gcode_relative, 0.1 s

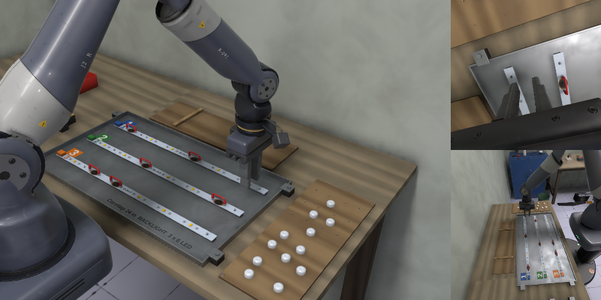R 482 -159 45, 0 1 -100, -100 1 0, 24. Base. Camera -195 -599 640, 67 50 -55, 60 -80 1

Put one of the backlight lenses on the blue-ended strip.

G91 G1 X10.2 Y-21.3 Z0.1
